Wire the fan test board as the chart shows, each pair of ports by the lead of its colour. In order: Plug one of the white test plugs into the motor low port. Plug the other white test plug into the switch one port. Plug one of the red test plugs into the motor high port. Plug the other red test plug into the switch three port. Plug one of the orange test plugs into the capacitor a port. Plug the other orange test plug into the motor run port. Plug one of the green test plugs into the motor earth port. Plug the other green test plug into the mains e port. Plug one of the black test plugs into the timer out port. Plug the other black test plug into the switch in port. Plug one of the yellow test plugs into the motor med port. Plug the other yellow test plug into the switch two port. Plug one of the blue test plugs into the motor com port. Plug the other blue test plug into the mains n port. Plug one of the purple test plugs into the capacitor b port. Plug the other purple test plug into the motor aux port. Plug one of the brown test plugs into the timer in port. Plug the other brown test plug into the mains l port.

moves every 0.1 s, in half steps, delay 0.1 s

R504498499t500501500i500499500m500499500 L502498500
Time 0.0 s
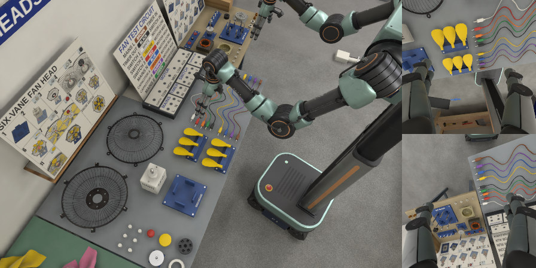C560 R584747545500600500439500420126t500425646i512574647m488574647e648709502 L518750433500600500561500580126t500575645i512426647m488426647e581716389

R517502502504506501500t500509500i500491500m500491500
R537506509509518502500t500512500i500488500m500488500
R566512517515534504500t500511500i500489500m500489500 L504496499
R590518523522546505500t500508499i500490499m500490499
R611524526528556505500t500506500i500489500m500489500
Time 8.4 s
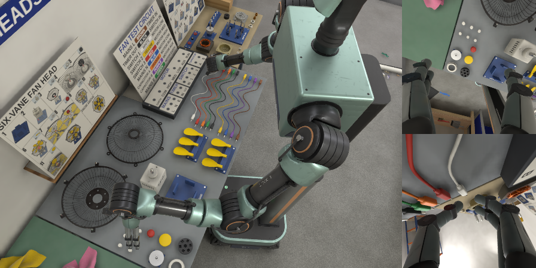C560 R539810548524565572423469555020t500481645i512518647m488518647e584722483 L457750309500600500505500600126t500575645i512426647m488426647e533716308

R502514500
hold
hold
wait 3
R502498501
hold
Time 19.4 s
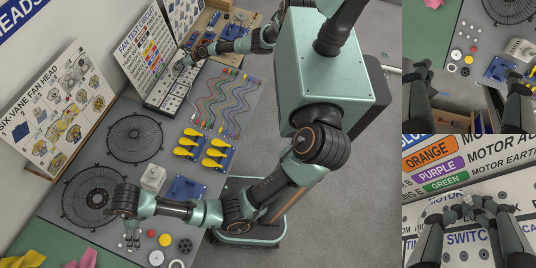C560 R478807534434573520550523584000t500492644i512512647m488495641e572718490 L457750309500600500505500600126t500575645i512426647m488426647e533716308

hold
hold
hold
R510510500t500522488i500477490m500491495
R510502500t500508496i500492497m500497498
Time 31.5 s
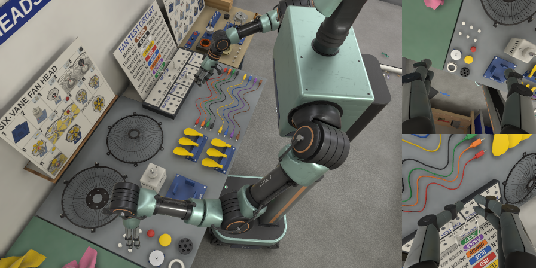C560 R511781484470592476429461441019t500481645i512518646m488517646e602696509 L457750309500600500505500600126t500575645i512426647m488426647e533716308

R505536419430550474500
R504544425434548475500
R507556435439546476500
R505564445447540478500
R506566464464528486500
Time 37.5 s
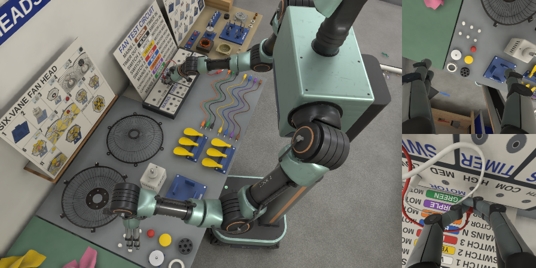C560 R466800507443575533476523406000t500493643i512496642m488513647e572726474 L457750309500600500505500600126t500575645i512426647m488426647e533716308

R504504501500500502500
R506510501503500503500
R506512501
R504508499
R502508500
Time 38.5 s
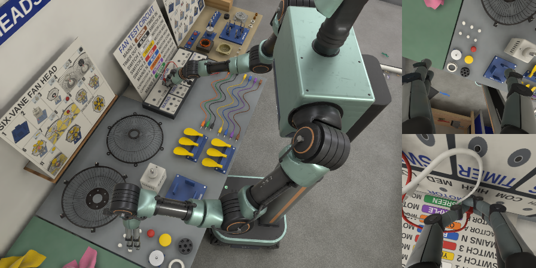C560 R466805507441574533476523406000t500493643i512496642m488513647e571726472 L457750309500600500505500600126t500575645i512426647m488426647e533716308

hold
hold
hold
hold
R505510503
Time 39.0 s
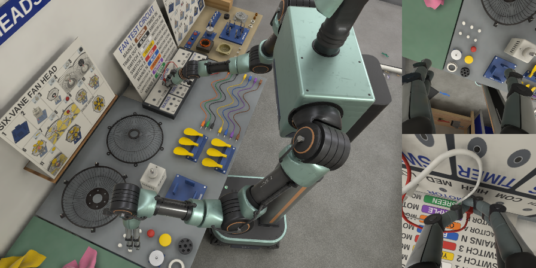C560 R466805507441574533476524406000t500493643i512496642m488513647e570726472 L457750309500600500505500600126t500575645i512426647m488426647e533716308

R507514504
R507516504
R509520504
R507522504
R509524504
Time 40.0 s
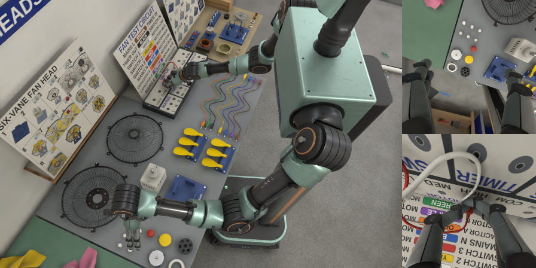C560 R466806507440573534476524406000t500493643i512496642m488513647e569726472 L457750309500600500505500600126t500575645i512426647m488426647e533716308

R509514504t500525484
R511506503t500518490i500494496m500479490
R511504503t500503498i500509502m500493496
R513498503t500493502i500517504m500500499
R522486497t500487503i500520505m500505500
R533468492t500486503i500515503
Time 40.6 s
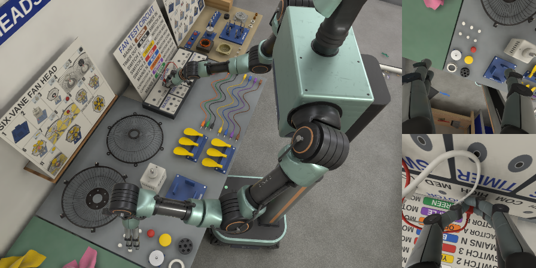C560 R467806507441574533476523406000t500491643i512503643m488515647e571726472 L457750309500600500505500600126t500575645i512426647m488426647e533716308

R545438489t500492502m500503500
R553418489500504502500t500498500m500501499
R564414499500528508500t500501500m500500499
R572420507497556515500m500499500
R570436516497576521500t500501500
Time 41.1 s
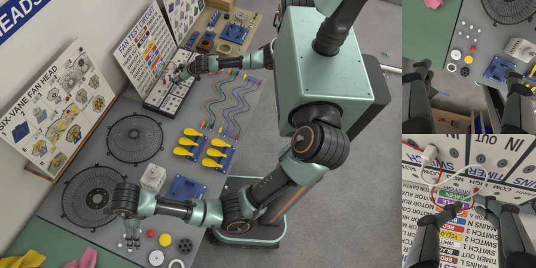C560 R479791505443573538468523408021t500480646i512517646m488518646e588725476 L457750309500600500505500600126t500575645i512426647m488426647e533716308

R565454521497586523500
R565468529498592525500
R566478533500590525500
R572486540500590525500
R574492544498590525500
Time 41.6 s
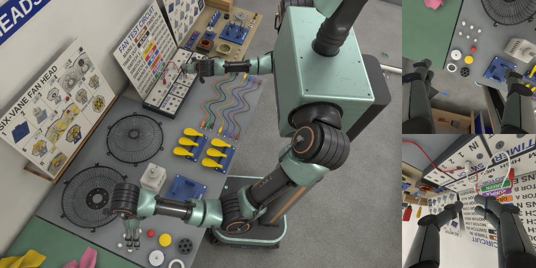C560 R497779512470565570412508454020t500481646i512518646m488518647e593726469 L457750309500600500505500600126t500575645i512426647m488426647e533716308

R577500547497590523500
R578508549497590523500
R576514551497590523500
R574520552497592523500
R572526548497590523500
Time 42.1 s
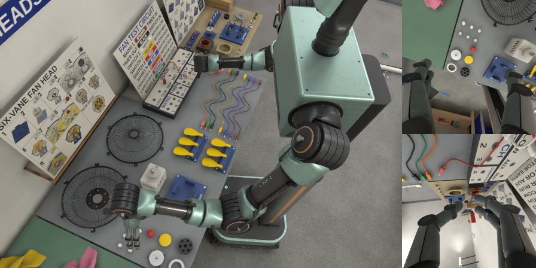C560 R517780524515565574406487531020t500481646i512518646m488518647e586725475 L457750309500600500505500600126t500575645i512426647m488426647e533716308

R567534547497590523500
R560542543497584523500
R550550535497574521500
R537556524497554515500
R524554513498532509500
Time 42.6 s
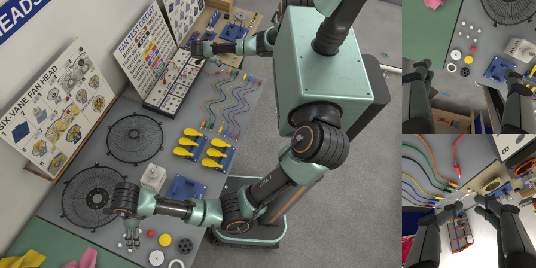C560 R534790535549573547457473586020t500481646i512518646m488518647e578719489 L457750309500600500505500600126t500575645i512426647m488426647e533716308

R511532503499512504500
hold
hold
hold
R502516500
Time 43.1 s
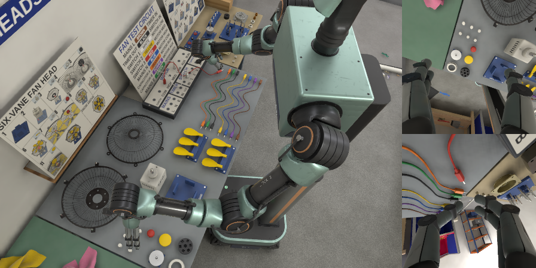C560 R537798537553575539471473592020t500481646i512518646m488518647e574719489 L457750309500600500505500600126t500575645i512426647m488426647e533716308

R502534500
R502550500502502501500
R500552500502504501500
R501550498
R502542500t500505500i500497500m500496500
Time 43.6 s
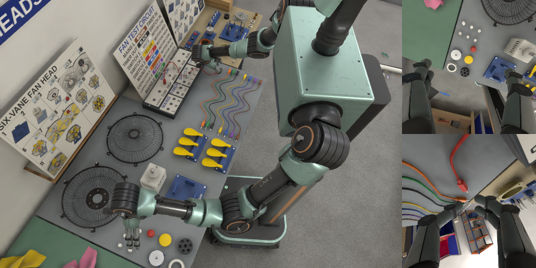C560 R538807537553575539472472592020t500481646i512518646m488518647e567720485 L457750309500600500505500600126t500575645i512426647m488426647e533716308

R502532500i500496500m500495500
R500520500t500505500m500495500
R501510498t500505500i500496500m500495500
Rt500505500i500496500m500495500
Rt500503500i500501500m500495500
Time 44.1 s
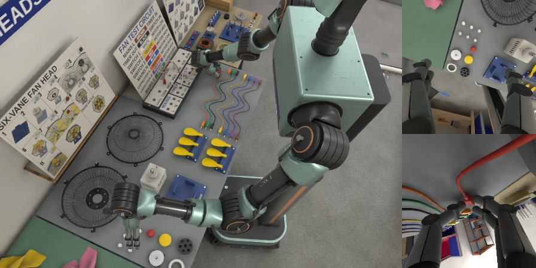C560 R537815537553575539473472592009t500487646i512514646m488512647e558719482 L457750309500600500505500600126t500575645i512426647m488426647e533716308

Rt500499500i500501500m500494500
Rm500493500
Rt500513494i500489496m500491495
Rt500525487i500480492m500483490
Rt500526485i500479490m500483489
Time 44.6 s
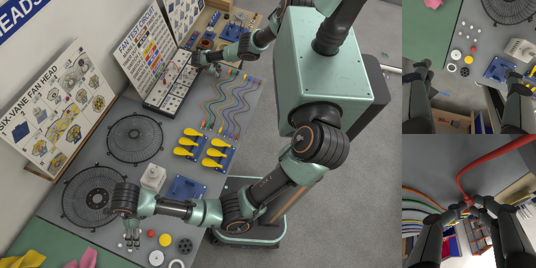C560 R537815537553575539473472592003t500489645i512514646m488505647e559719482 L457750309500600500505500600126t500575645i512426647m488426647e533716308

Rt500519489i500479491m500486492
R502498500t500517491i500477489m500487493
Ri500476489
R500488500
R500470500
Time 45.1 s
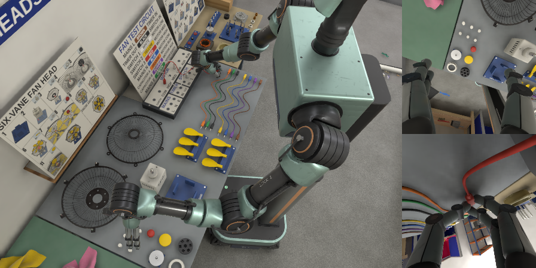C560 R537815537553575539473472592000t500494643i512515647m488503645e558719482 L457750309500600500505500600126t500575645i512426647m488426647e533716308

R496448501499502504500
R489432498495504514500
R480426501490506527500t500521488i500472486m500484491
R471430501482510545500t500524485i500470484m500482490
R465442500477514559500t500525484i500468483m500481489
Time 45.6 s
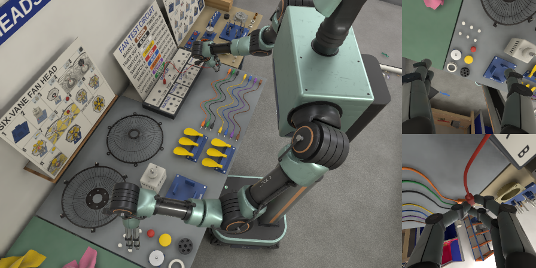C560 R534802537546582536477472593000t500494643i512515647m488503645e574718490 L457750309500600500505500600126t500575645i512426647m488426647e533716308

R461450499475516566500
R458454498473516568500i500468482m500482489
R456458496471516569500
R456464496471516567500
R454468497471516569500
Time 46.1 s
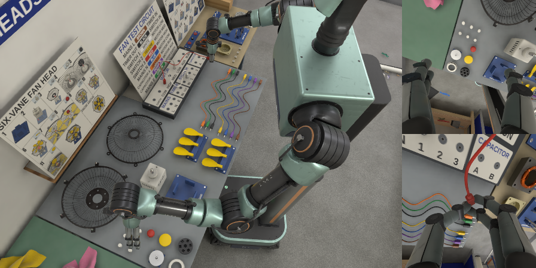C560 R523790536497599514501486599000t500495643i512515647m488502645e594695513 L457750310500600500505500600126t500575645i512426647m488426647e533716308

R460474497476516561500t500524485i500467482m500484490
R471480501483514547500
R480486503488510536500
R486490501489508531500t500523486m500485491
R488494501489506531500t500518490i500471485m500490494
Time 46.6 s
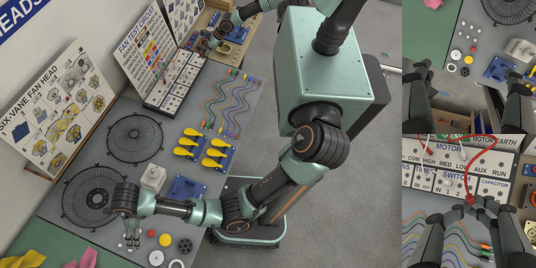C560 R513785535453588499514508599000t500495643i512515647m488502645e598680520 L457750309500600500505500600126t500575645i512426647m488426647e533716308

R486500501491506529500t500515492i500473486m500492495
R480506501489508530500
R477512497489508531500
R474518496489508531500
R479540497495504522500
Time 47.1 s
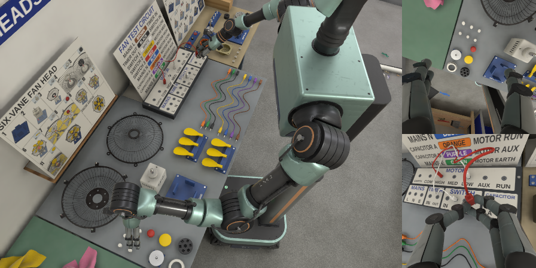C560 R507786535431572495516522596000t500495643i512515647m488502645e601690514 L457750310500600500505500600126t500575645i512426647m488426647e533716308

R483564498
R491566496500500502500
R497548497t500518490i500470484m500490494
R503528497
Rt500515492i500472485m500492496
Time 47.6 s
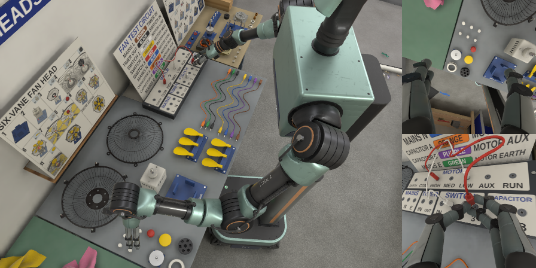C560 R503799535424565494516527595000t500495643i512515647m488502645e594707502 L457750310500600500505500600126t500575645i512426647m488426647e533716308

hold
hold
hold
R500502498503500497500
R500506498505500497500
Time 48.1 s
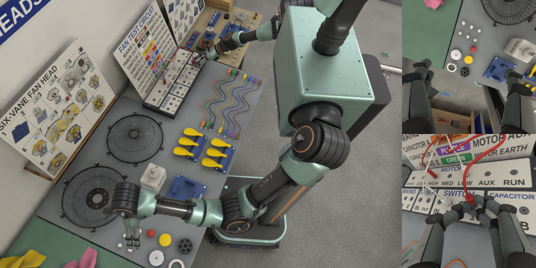C560 R503800535424565495516526595000t500494643i512515647m488502645e593708501 L457750309500600500505500600126t500575645i512426647m488426647e533716308

R499506496
R501506498502500500500
R502508500502500500500
R502512500
R501514498i500472484m500493496
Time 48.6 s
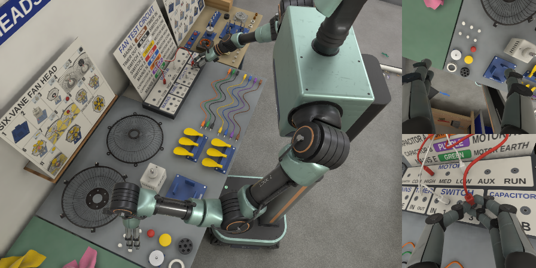C560 R503803535426567496516523596000t500494643i512515647m488502645e592710500 L457750309500600500505500600126t500575645i512426647m488426647e533716308

R503512497
hold
R504504499t500519490i500470483m500491495
Rt500522488i500468482m500488494
Rt500525485i500466480m500486492
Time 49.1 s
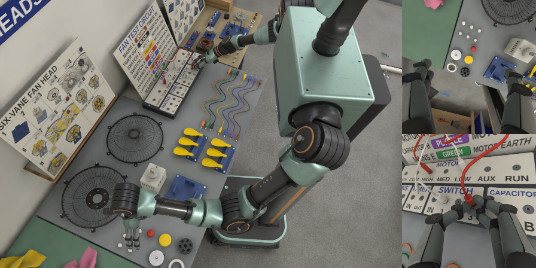C560 R503805534425567497516523596000t500494643i512514646m488502645e590711499 L457750309500600500505500600126t500575645i512426647m488426647e533716308

hold
R504506499
R504508499i500466479
R504512499
R504512499
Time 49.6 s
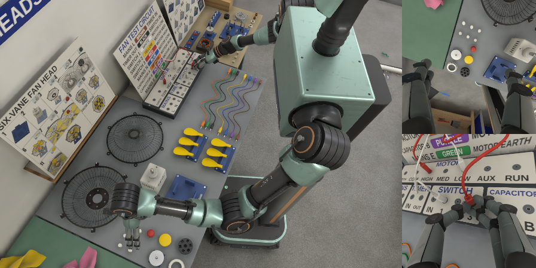C560 R503806535425567497516523596000t500494643i512514646m488501645e589712498 L457750309500600500505500600126t500575645i512426647m488426647e533716308

R506512499
R506516499m500488493
R506520499
R505522497t500527482i500473488m500482489
hold
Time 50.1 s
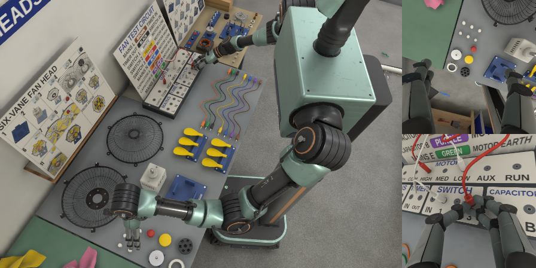C560 R503806535425566497516523596000t500494643i512514646m488501644e587712498 L457750309500600500505500600126t500575645i512426647m488426647e533716308

hold
hold
hold
R507508502t500520488i500478491m500489493
R507498502t500507497i500492498m500496498
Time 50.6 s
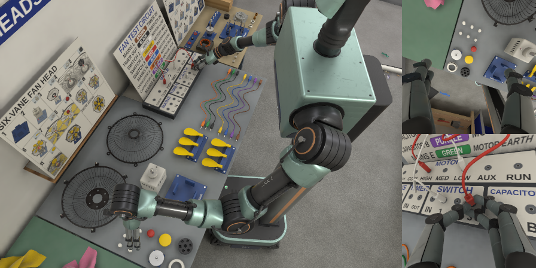C560 R503807534425566497516523596000t500495642i512515646m488498643e588713498 L457750309500600500505500600126t500575645i512426647m488426647e532716308

R507496502t500499500i500501500m500501500
R506496501t500498500i500502500m500502500
R504488501498500492500t500498499i500503499m500502499
R502478500499500486500t500497499i500503499m500503499
R498472500498500484500m500503500
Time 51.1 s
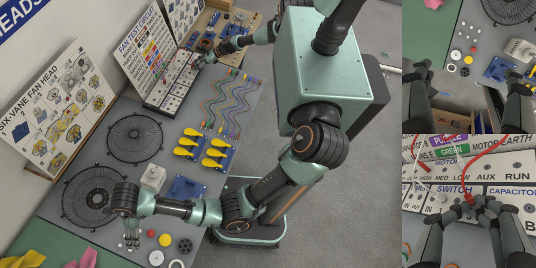C560 R503806535427568496517523596000t500492643i512518647m488500643e590711499 L457750310500600500505500600126t500575645i512426647m488426647e533716308

R496472501498500484500t500496501i500501500m500510502
R499482502500500490500t500495502i500498500m500511503
Rt500495502i500497500m500511503
Rt500496502
R501498498m500504501
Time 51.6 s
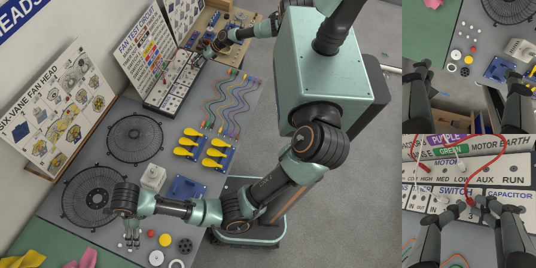C560 R503801535435576496519522596011t500486644i512518646m488511645e592707503 L457750309500600500505500600126t500575645i512426647m488426647e533716308

R501500498t500502501i500497501m500498501
R501510498500502500500t500504501i500496501
R501518496t500505500i500496500m500496500
R501514496t500505500i500494500m500495500
Rt500506500i500499500m500495500
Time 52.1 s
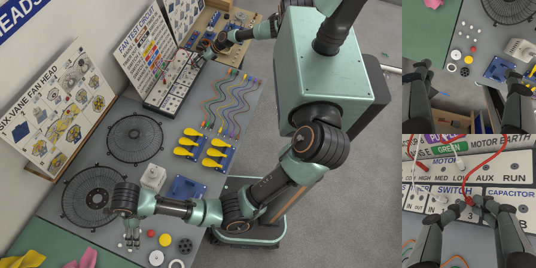C560 R502803535435576496520522595008t500487646i512514647m488512647e591708502 L457750309500600500505500600126t500575645i512426647m488426647e533716308

R501500498t500500499m500495500
Rt500499499m500495500
Rt500513494i500487495m500492496
Rt500526487i500478490m500484491
Rt500529483i500475488m500481489
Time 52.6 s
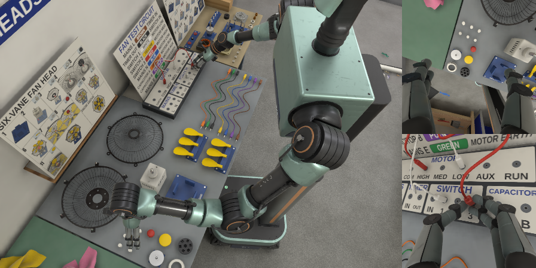C560 R503804535435576496520522595002t500490645i512513647m488505646e590709501 L457750309500600500505500600126t500575645i512426647m488426647e533716308

Rt500523487i500476489m500487493
Ri500474488
Ri500473487
Rt500523487m500489494
R502502500t500523486i500472486
R502504500t500524485m500489493
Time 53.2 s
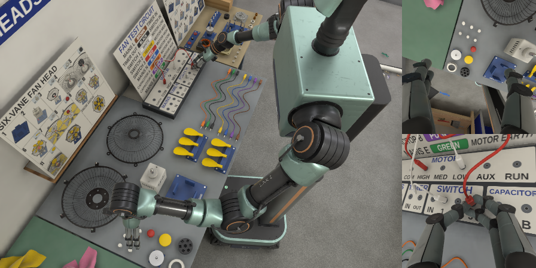C560 R502804535435576496520522595000t500494644i512514648m488499643e590709501 L457750309500600500505500600126t500575645i512426647m488426647e533716308

Rt500525484i500470485m500487492
Rt500528482i500468483m500485491
Rt500527482
hold
R504504499
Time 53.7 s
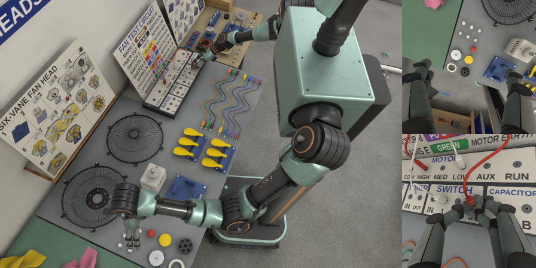C560 R502804535434575496520522595000t500494644i512514647m488497642e590709501 L457750309500600500505500600126t500575645i512426647m488426647e533716308

R504506499
R504510499
R504514499
R504516499
R504518499
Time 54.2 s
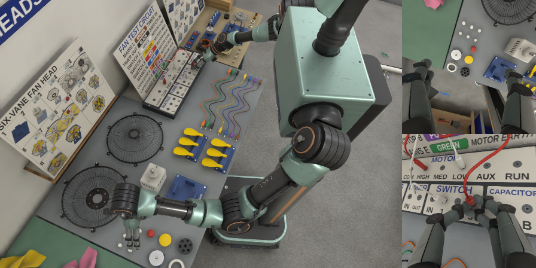C560 R502805535434575496520522596000t500494643i512514647m488497642e589710500 L457750309500600500505500600126t500575645i512426647m488426647e533716308

R506520499498500499500
R504520499
R506518499
R506518499t500528481i500470485
hold
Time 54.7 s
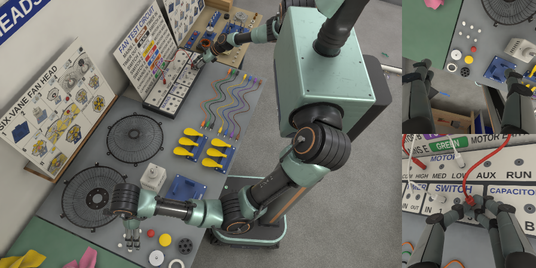C560 R502806534434575496520522595000t500494643i512514647m488497642e588711499 L457750309500600500505500600126t500575645i512426647m488426647e532716308

hold
R506510501t500522487i500477490m500490494
R506502501t500508496i500492497m500496498
R506500501t500499500i500501500m500501500
R508494500
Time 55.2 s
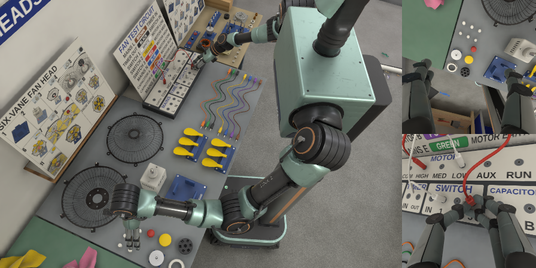C560 R502806534434575496520522595000t500494644i512515647m488498642e588710500 L457750309500600500505500600126t500575645i512426647m488426647e532716308

R518480500t500499500i500501500m500501500
R530460503t500498500i500502500m500502500
R535430508t500493500i500506499m500512501
R538408511501494498500t500491501i500503499m500514503
R529402516504470485500t500492501i500500499m500514503
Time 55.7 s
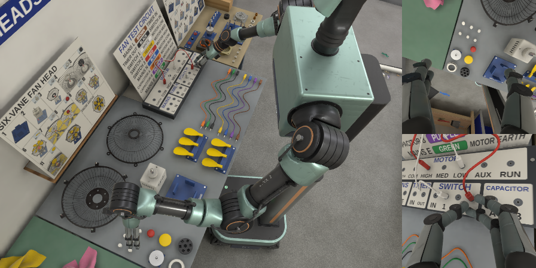C560 R507799536435576496520522595003t500490644i512519648m488502643e597703506 L457750310500600500505500600126t500575645i512426647m488426647e533716308

R517414520509444469500t500495501m500509503
R510434522514432457500i500498500m500506502
R512452522519432452500
R523468517526438448500
R536480512534442446500t500499500
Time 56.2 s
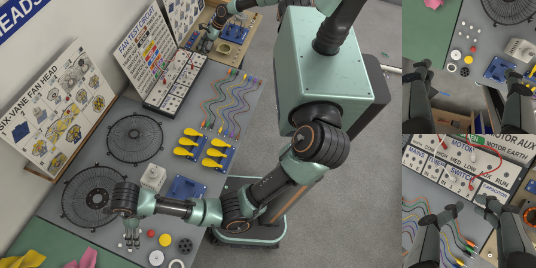C560 R513780540464591481481513597019t500482645i512519647m488517647e592680521 L457750310500600500505500600126t500575645i512426647m488426647e532716308

R549492507541448449500
R560502500547454449500
R568514494553462454500
R571520489555470462500
R574528484554476468500
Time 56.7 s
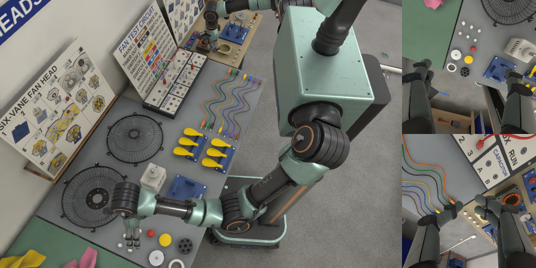C560 R526779542512599512443497582020t500481645i512518647m488518647e589687518 L457750309500600500505500600126t500575645i512426647m488426647e533716308

R573532480555482474500
R571536481555486480500
R573546478554488485500
R569554477547490489500
R551558479533492492500
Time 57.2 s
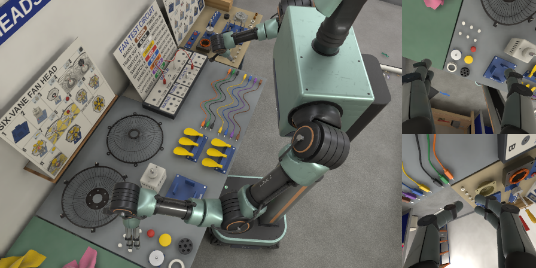C560 R545788539526577558428476565020t500481645i512518647m488518647e601707500 L457750309500600500505500600126t500575645i512426647m488426647e533716308

R534552486519496495500
R513530493508498498500
hold
hold
hold
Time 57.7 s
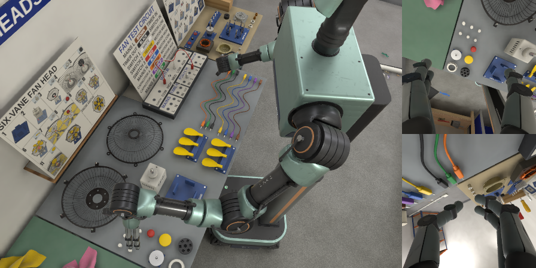C560 R552798537527566570425469558020t500481645i512518647m488518647e603717486 L457750309500600500505500600126t500575645i512426647m488426647e533716308

R501514504t500499500i500501500m500501500
R498530509
R497542511
R494546510m500501500
R496544507
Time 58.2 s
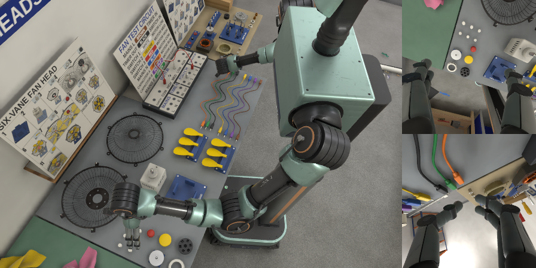C560 R552803539527566570425469558021t500480645i512519647m488518647e599719483 L457750309500600500505500600126t500575645i512426647m488426647e533716308

R499540502
R502530501
R502522500
R496510501
R491502504
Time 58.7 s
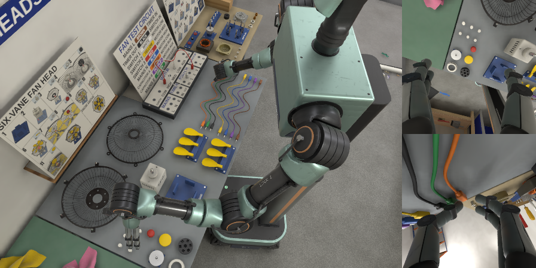C560 R551813540527566570425469558021t500481645i512519647m488519647e593723480 L457750309500600500505500600126t500575645i512426647m488426647e533716308

R489500505t500499501
R489500507
R489502505
R493500504
R502492500
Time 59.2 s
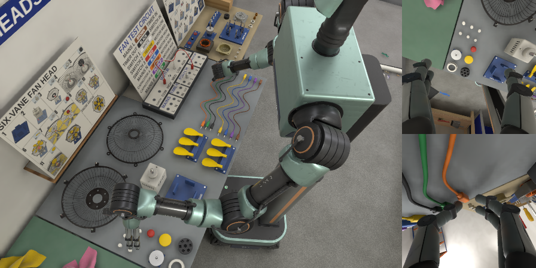C560 R548813541527566570425469558022t500479646i512519647m488519647e589723480 L457750309500600500505500600126t500575645i512426647m488426647e533716308

R507480496
R509464496
R505450497
R505446495
R505448495
